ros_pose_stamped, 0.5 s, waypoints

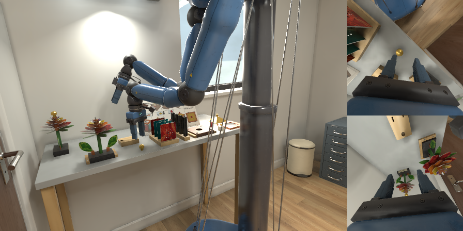R 541 -248 249, 46 12 -88, -25 97 1, 62. L 421 -114 88, 1 0 -100, 58 82 1, 45. Base. Camera 316 809 393, -8 -97 -23, -99 10 -6
right_pose: {position: {x: 0.5412, y: -0.2485, z: 0.2490}, orientation: {x: -0.119, y: 0.963, z: 0.033, w: 0.241}}
right_gripper: {position: 0.0623}
left_pose: {position: {x: 0.4213, y: -0.1139, z: 0.0882}, orientation: {x: 0.302, y: 0.953, z: 0.002, w: 0.005}}
left_gripper: {position: 0.0449}
base: {forward: 0.0000, left: 0.0000, turn_left: 0.000}

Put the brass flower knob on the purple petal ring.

right_pose: {position: {x: 0.5287, y: -0.2780, z: 0.2532}, orientation: {x: -0.117, y: 0.958, z: 0.033, w: 0.259}}
left_pose: {position: {x: 0.4138, y: -0.1310, z: 0.0550}, orientation: {x: 0.307, y: 0.952, z: 0.001, w: -0.001}}
base: {forward: 0.0000, left: 0.0001, turn_left: 0.000}
